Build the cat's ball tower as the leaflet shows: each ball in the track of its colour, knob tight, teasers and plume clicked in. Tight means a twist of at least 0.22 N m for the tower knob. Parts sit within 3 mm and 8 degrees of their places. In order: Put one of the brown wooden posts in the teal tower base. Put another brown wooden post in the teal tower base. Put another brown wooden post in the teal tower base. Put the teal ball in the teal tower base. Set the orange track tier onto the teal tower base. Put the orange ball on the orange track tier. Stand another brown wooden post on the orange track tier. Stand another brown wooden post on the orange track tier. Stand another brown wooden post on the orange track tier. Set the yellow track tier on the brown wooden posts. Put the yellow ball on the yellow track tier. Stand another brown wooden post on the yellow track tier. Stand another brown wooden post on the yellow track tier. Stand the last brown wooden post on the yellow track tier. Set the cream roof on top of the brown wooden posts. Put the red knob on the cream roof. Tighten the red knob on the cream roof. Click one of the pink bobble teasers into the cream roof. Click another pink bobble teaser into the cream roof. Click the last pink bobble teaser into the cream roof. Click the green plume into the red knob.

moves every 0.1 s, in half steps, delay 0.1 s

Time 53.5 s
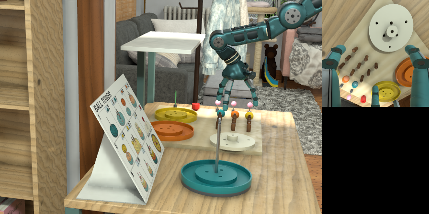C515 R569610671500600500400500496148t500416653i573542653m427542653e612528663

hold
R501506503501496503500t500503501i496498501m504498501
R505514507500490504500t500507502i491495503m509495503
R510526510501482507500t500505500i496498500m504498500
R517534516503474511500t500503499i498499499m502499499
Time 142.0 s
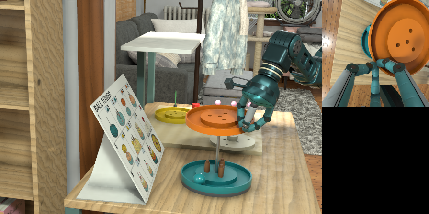C515 R559595549479593529544483588000t500496649i510506653m493504651e619565594

R502492501
R500494500
hold
hold
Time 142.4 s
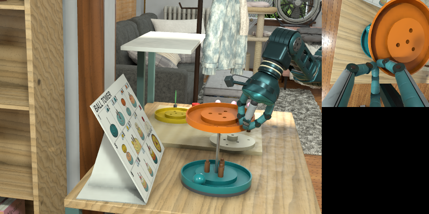C515 R560594549479593529544482588000t500496649i510506653m493504651e618564594

R502496501497500501500
R501494503495500502500
R503494504494500503500
R503494504493500505500
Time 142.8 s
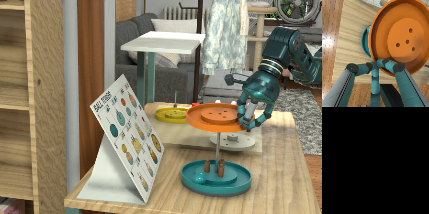C515 R560593550479594526544485589000t500496649i510506653m493504651e618565595

R501496503494500503500
R501500503495500502500
R499504502
R500506500499500502500
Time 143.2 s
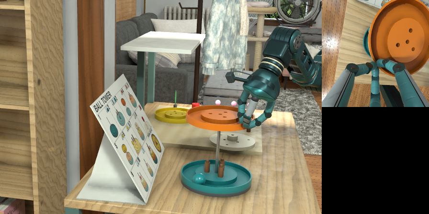C515 R560593550477595521544491589000t500496649i510506653m493504651e619568596

R500504500
hold
hold
R502500501
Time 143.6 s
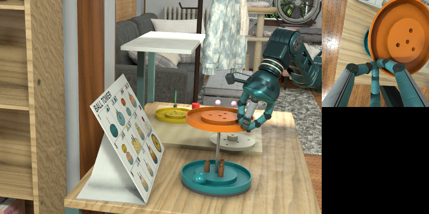C515 R560594550477595521544491589000t500496649i510506653m493504651e619569597

R502504501501500503500
hold
R500504500
R500502500502500501500
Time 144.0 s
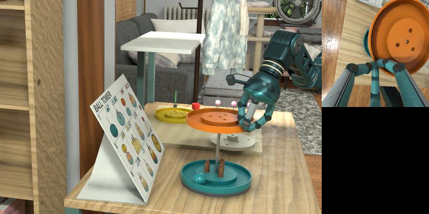C515 R560595550476595521544491589000t500496649i510506653m493504651e619570597

R499506502
R500504500
R502506501
R502502501
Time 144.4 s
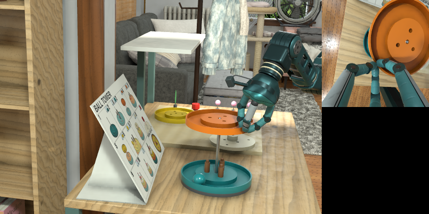C515 R560596550476595521544491589000t500496649i510506653m493504651e620571597

hold
hold
hold
R500506500
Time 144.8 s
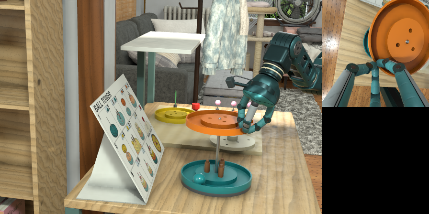C515 R560596550476595521544491589000t500496649i510506653m493504651e620571597

R500516500502500501500
R500524500
R500526500
R502528501
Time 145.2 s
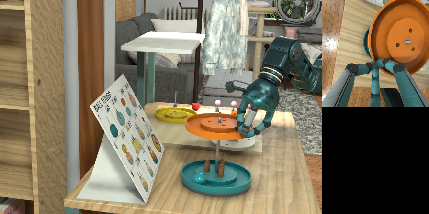C515 R560600550476595522544491589000t500496649i510506653m493504651e620572598

R502530501
R500530500
R500530500
R500524500
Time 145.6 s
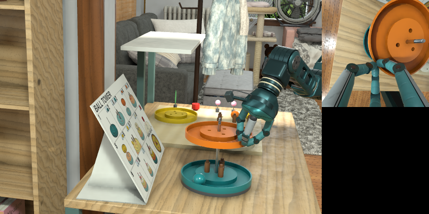C515 R560606550476595522544491589000t500496649i510506653m493504651e621575599

R502520501
hold
hold
hold
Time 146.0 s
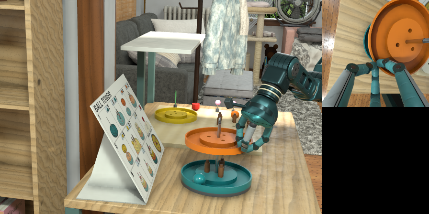C515 R560610550476595522544491589000t500496649i510506653m493504651e622577600

R500498500
R500500500
R500506500503500504500
R500514500
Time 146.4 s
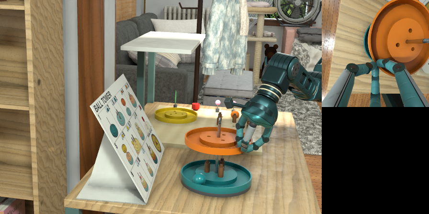C515 R560610550476595522544491589000t500496649i510506653m493504651e622577600

R503522499504500502500
R503526499
R502530501
R500532500
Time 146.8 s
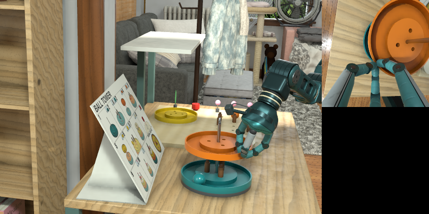C515 R560615550475594523544490589000t500496649i510506653m493504651e623578600

R500530500
R500528500
R502524501
R502520501
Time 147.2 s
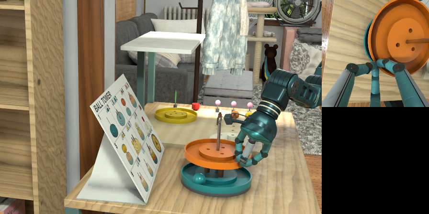C515 R560621550475594523544490589000t500496649i510506653m493504651e624580601

hold
R500502500
hold
hold
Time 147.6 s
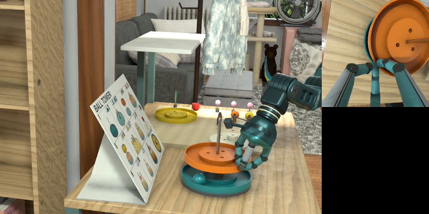C515 R560624550475594523544490589000t500496649i510506653m493504651e624581601

R500500500
R500502500499502502500
R500504500
R500506500
